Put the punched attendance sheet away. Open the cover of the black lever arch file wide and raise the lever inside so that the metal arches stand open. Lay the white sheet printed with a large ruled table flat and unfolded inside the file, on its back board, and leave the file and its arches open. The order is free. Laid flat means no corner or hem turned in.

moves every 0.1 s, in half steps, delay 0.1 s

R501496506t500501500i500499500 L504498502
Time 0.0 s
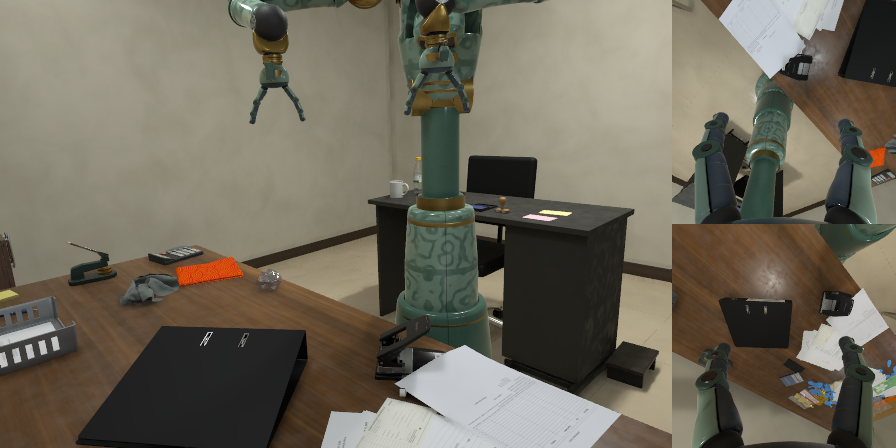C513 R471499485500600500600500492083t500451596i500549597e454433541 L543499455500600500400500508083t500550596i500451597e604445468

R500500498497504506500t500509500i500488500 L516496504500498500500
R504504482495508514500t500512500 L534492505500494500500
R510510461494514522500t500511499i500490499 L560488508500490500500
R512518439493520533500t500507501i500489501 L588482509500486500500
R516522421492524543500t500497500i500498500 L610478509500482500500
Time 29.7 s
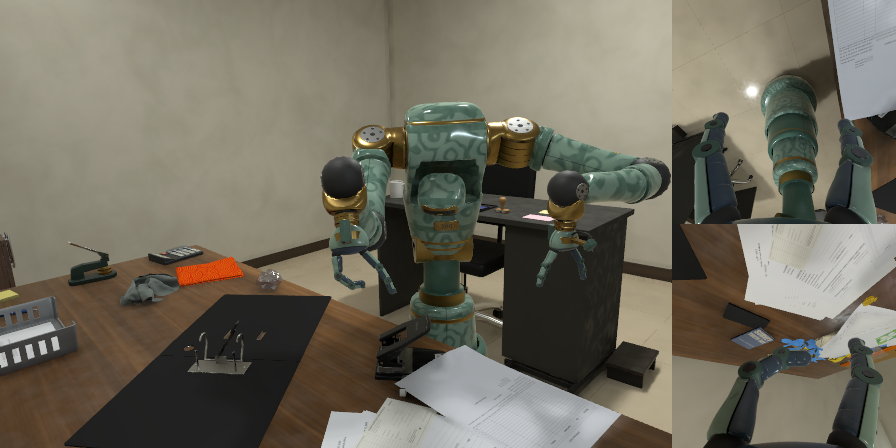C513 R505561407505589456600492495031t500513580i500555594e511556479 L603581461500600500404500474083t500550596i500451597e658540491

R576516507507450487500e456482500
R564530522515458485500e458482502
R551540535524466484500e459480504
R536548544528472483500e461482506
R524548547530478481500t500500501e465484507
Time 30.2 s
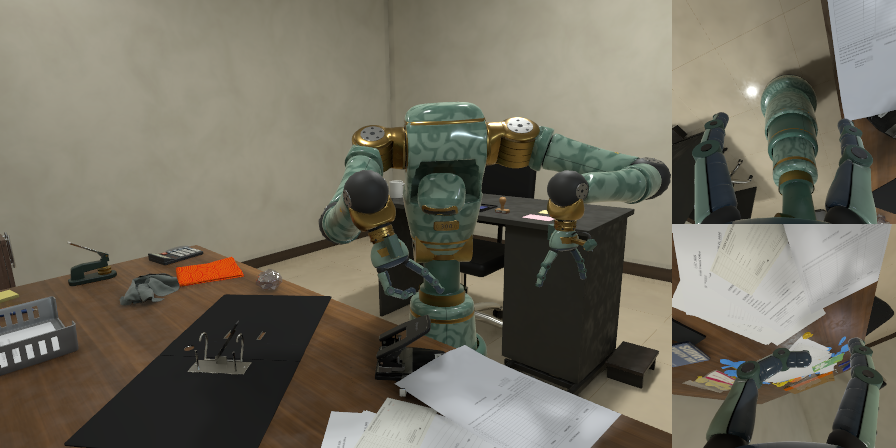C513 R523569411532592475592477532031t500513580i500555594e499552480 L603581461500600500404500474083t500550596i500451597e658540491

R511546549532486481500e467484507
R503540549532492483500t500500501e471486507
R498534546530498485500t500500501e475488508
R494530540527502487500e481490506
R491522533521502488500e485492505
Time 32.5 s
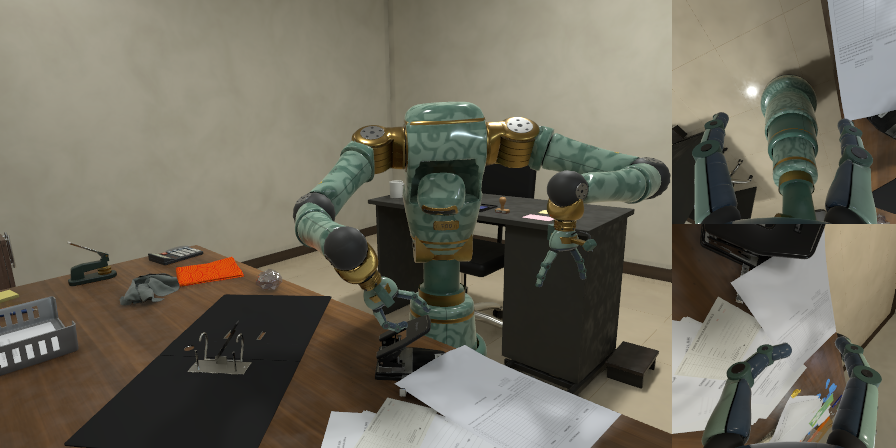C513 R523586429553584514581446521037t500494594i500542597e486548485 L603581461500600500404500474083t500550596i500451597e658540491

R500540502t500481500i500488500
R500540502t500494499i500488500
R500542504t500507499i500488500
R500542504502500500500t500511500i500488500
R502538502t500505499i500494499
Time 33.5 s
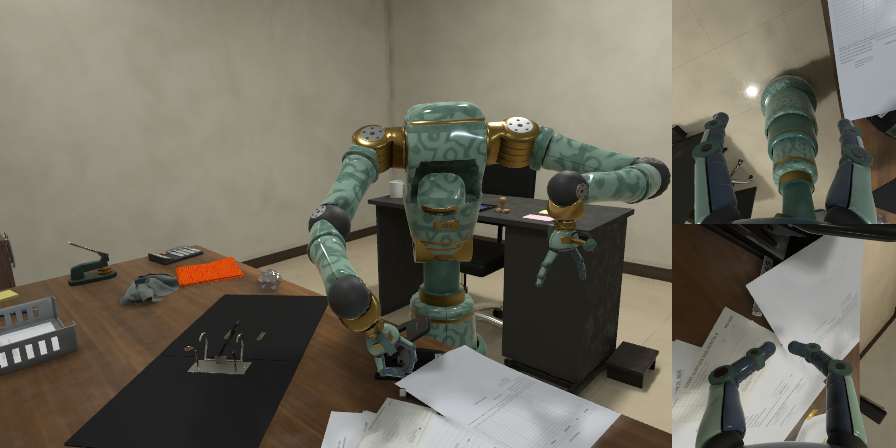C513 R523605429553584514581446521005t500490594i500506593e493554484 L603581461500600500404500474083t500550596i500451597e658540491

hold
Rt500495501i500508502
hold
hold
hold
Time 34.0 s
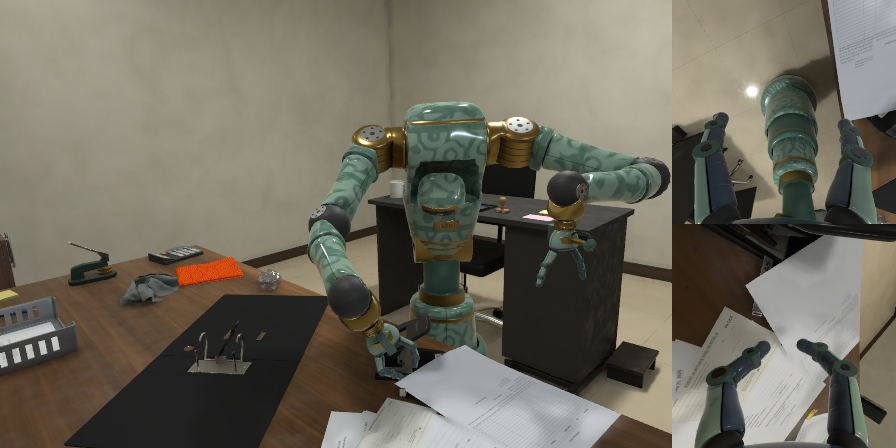C513 R523605429553584514581446521023t500483596i500516597e493554484 L603581461500600500404500474083t500550596i500451597e658540491

hold
R506516505t500503500i500495499
R512532505t500510497i500485495
R513540507t500504499i500493498
R513540509t500498501i500504501
R515534510
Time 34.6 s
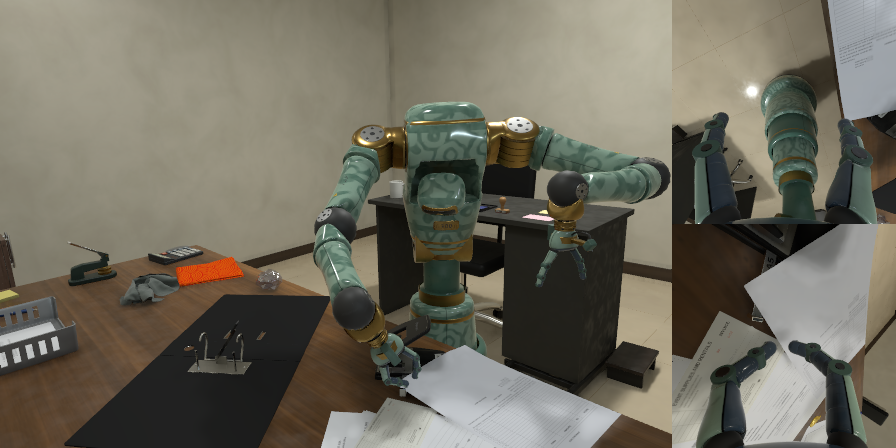C513 R525611429553584514581445521007t500489594i500507594e497556484 L603581461500600500404500474083t500550596i500451597e658540491

R519526508
R521512508
R523500510
R523496510
R521496510
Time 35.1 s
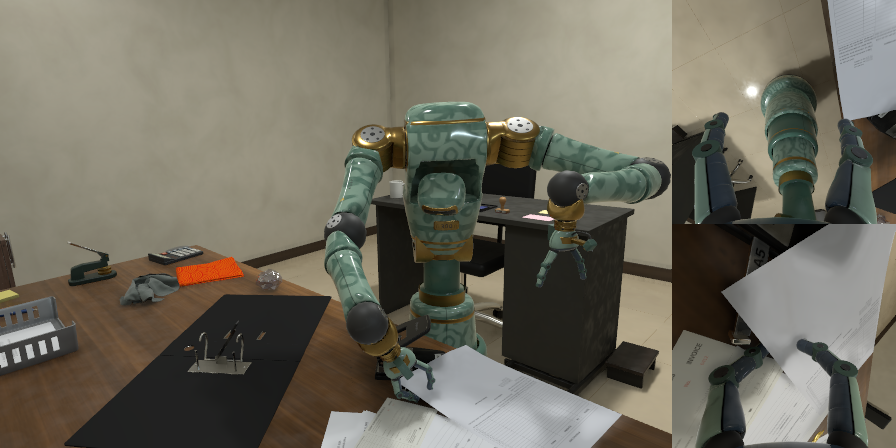C513 R531617431553584514581446521019t500485596i500515596e501559484 L603581461500600500404500474083t500550596i500451597e658540491

R513496507
hold
R500498504
hold
Rt500505500i500496500
R498494502500506496500
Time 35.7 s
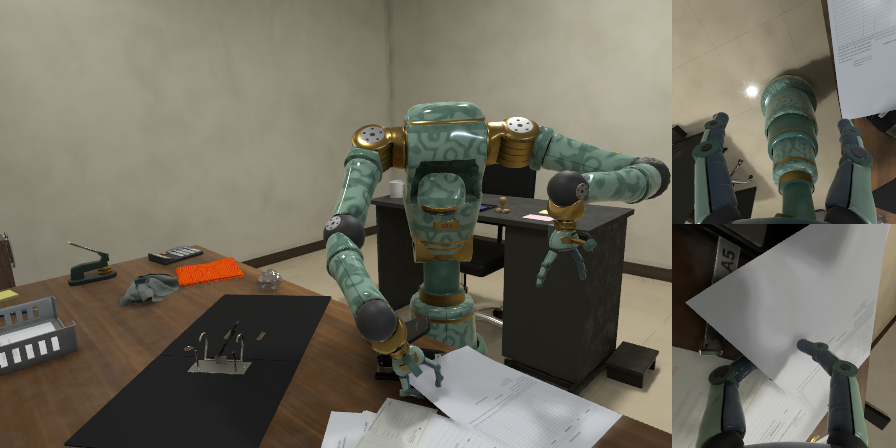C513 R534617432553584514581446521019t500485596i500515596e501560485 L603581461500600500404500474083t500550596i500451597e658540491

R496490502501512492500t500505500i500496500
R496488504499518488500t500505500i500496500
R496484504500524484500t500505500i500496500
R494482503502526482500t500505500i500496500e470506521
R494484503502528482500t500505500i500496500
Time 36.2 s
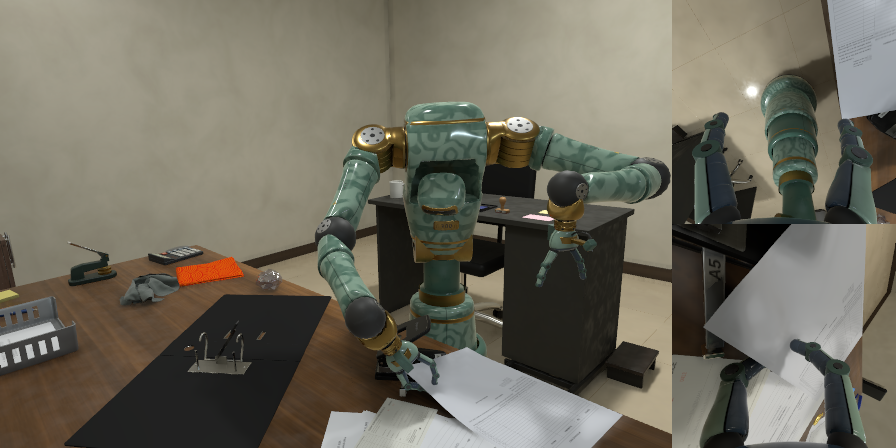C513 R533614432563578505577437508005t500493597i500509596e496562488 L603581461500600500404500474083t500550596i500451597e658540491

R494484503500526484500t500505500i500496500
R494484501500524484500t500505500i500496500
R496488502501518488500t500506500i500495500
R500490502501510492500t500505499i500494499
R502488498i500492499
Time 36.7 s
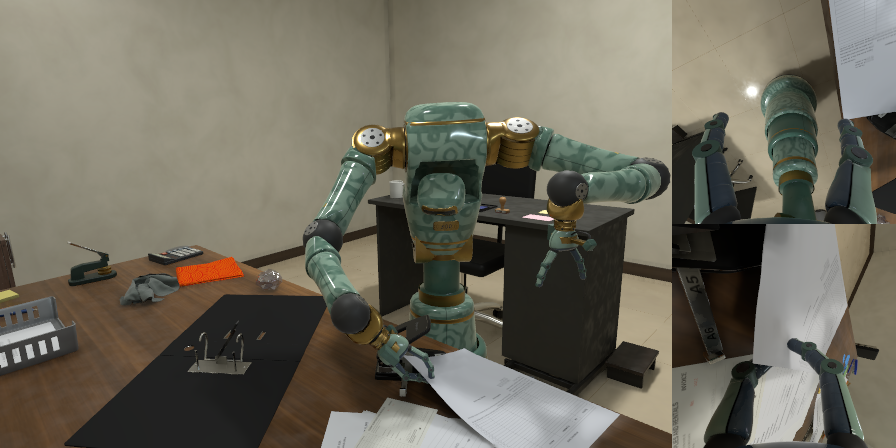C513 R532611431572569492568427492000t500498598i500508598e489564495 L603581461500600500404500474083t500550596i500451597e658540491

R507486493500502500500i500493498
R516474479t500518489i500477486
R523460468t500529476i500464466
R528452463t500534463i500461447
R526446460500504502500t500533464i500461448
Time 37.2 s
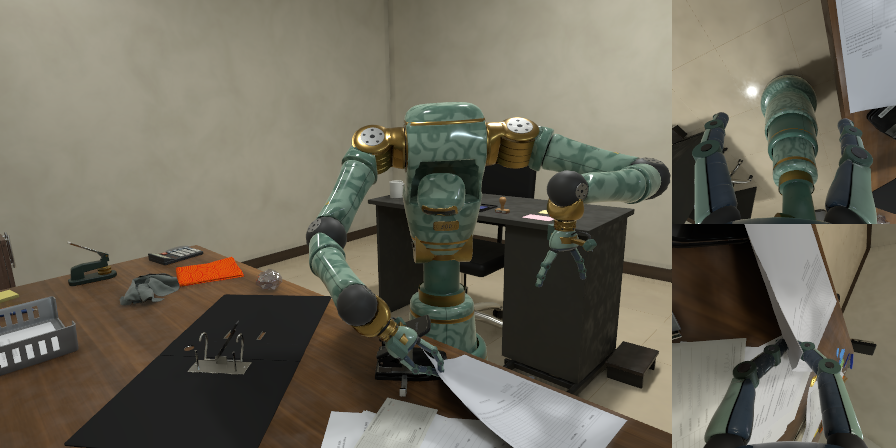C513 R536604425573568491568427491000t500499597i500507598e491562491 L603581461500600500404500474083t500550596i500451597e658540491

R517430466502512504500t500530467i500461449
R509410471503520506500
R498400478503528510500t500530468
R494394483505532513500e471450487
R491390485505532513500
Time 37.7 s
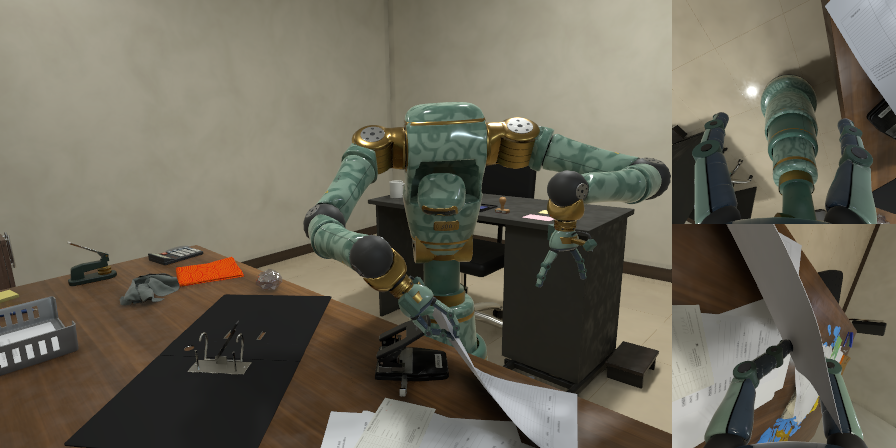C513 R539582416565573481570432477000t500501596i500507598e491554485 L603581461500600500404500474083t500550596i500451597e658540491

R491392485505532511500
R491396485505534511500
R493402487505532511500
R495424489503524508500
R497450494503516506500
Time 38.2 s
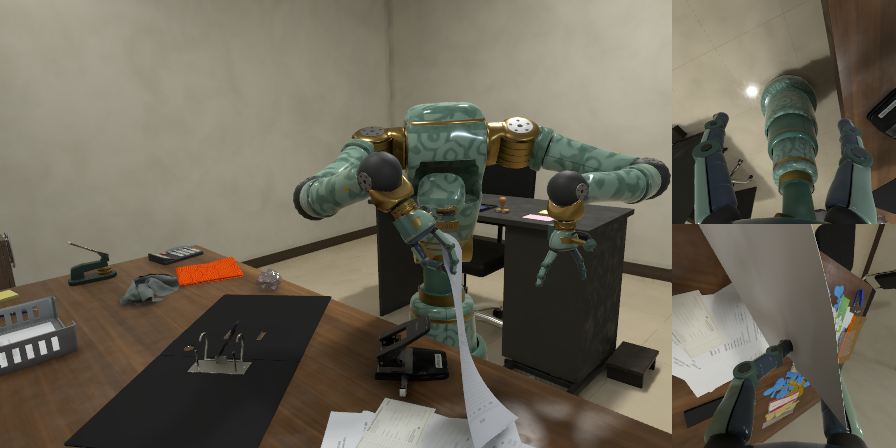C513 R536554411549580467566441454000t500501596i500507598e487539480 L603581461500600500404500474083t500550596i500451597e658540491

R498474498
R498490502
Rt500529469
hold
hold
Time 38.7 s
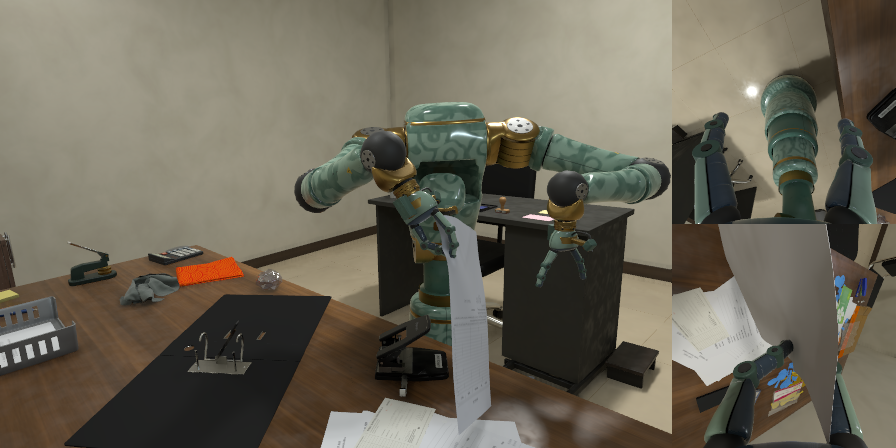C513 R536550411546582466565443450000t500502595i500507598e488535479 L603581461500600500404500474083t500550596i500451597e658540491

hold
hold
R498500502
hold
hold
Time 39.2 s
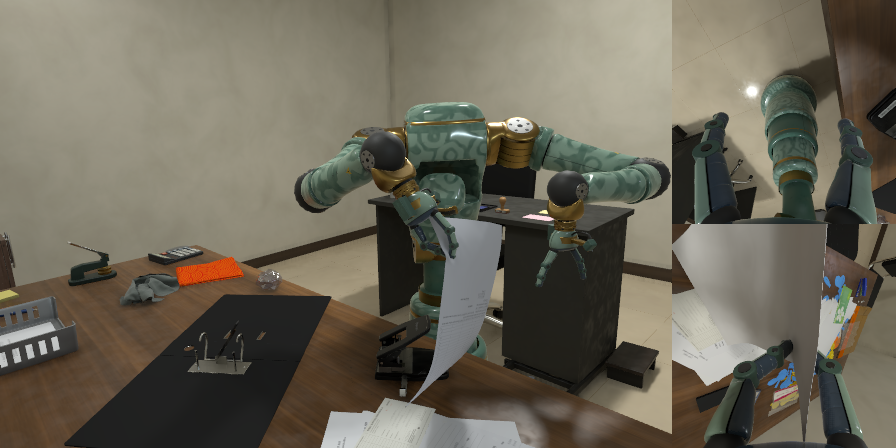C513 R536550410546582466565443450000t500502595i500507598e488535479 L603581461500600500404500474083t500550596i500451597e658540491

hold
hold
hold
hold
hold
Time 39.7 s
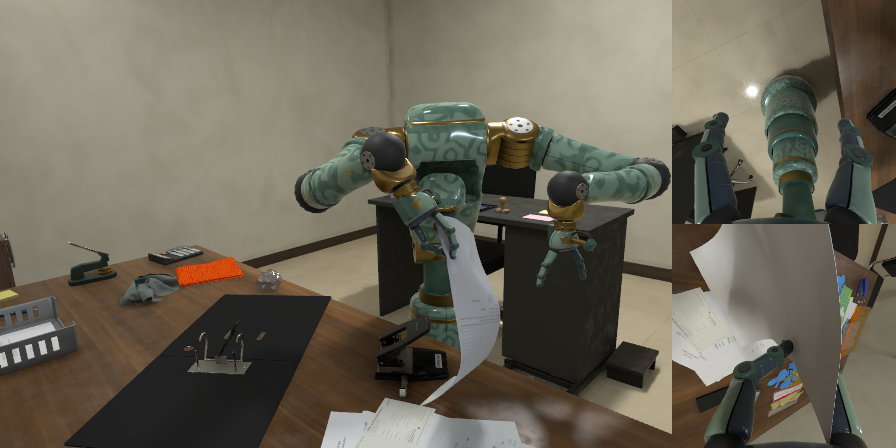C513 R536550410546582466565443450000t500503595i500507598e488535479 L603581461500600500404500474083t500550596i500451597e658540491

hold
hold
hold
hold
Rt500528470
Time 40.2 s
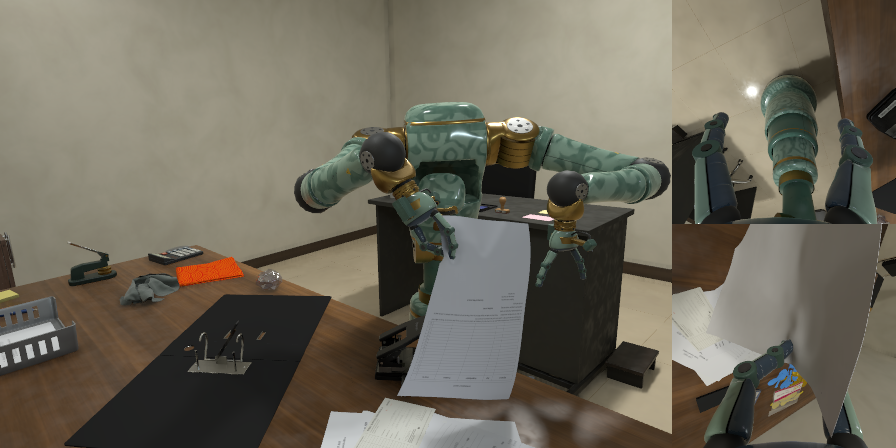C513 R536550410546582466565443450000t500503595i500507598e488535479 L603581461500600500404500474083t500550596i500451597e658540491

hold
hold
hold
hold
hold
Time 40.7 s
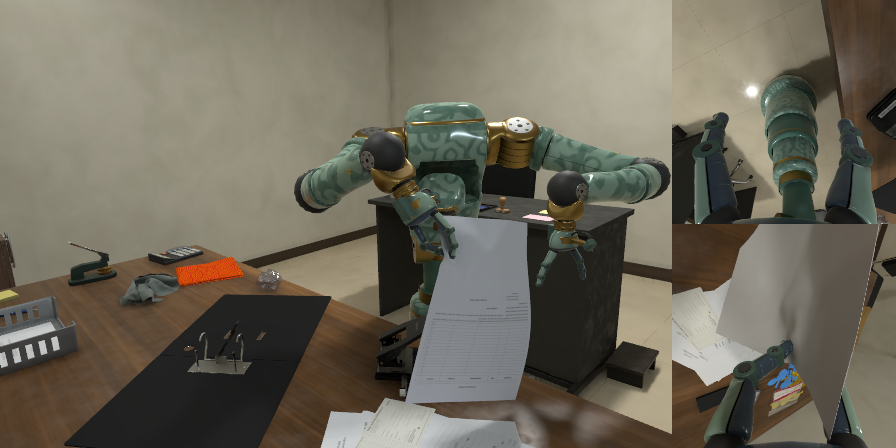C513 R536550410546582466565443450000t500502595i500507598e488535479 L603581461500600500404500474083t500550596i500451597e658540491

hold
hold
hold
hold
hold
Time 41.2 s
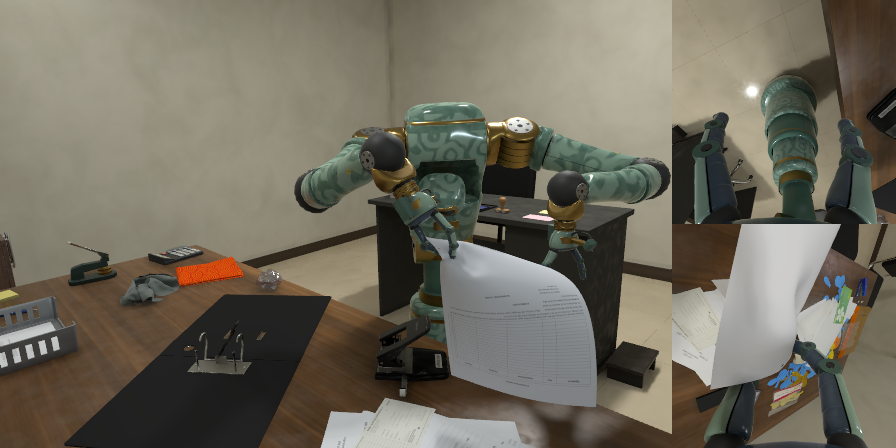C513 R536550410546582466565443450000t500502595i500507598e488535479 L603581461500600500404500474083t500550596i500451597e658540491

hold
hold
hold
hold
hold
